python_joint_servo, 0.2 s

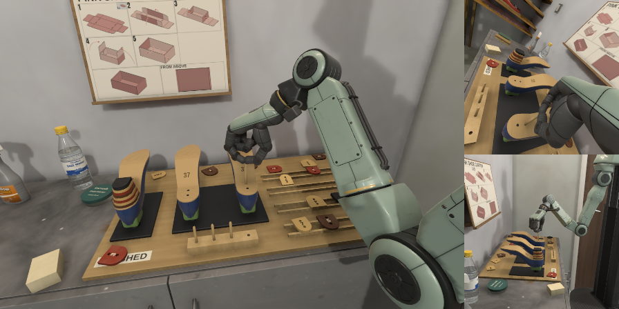R joints 10 13 124 29 -101 -29, 575 28 158, 9 6 -99, 83 55 11, 0, tips 23 47 128, 25 62 130, 8 53 86, -14 48 76. Torso joints 623. Base. Camera 144 282 423, 80 -41 -43, -47 -88 -5
arm.servo_j([0.180, 0.226, 2.165, 0.505, -1.766, -0.505])
arm.gripper.move(0.000)
arm.move_thumb(0.023, 0.047, 0.128)
arm.move_index(0.025, 0.062, 0.130)
arm.move_middle(0.008, 0.053, 0.086)
arm.move_ring(-0.014, 0.048, 0.076)
torso.move(0.623)
base.move(0.000, 0.000, 0.000)

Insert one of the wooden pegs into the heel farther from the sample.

arm.servo_j([0.177, 0.210, 2.159, 0.501, -1.746, -0.513])
arm.move_thumb(0.022, 0.049, 0.127)
arm.move_index(0.026, 0.060, 0.129)
arm.move_middle(0.008, 0.053, 0.083)
arm.move_ring(-0.014, 0.049, 0.073)
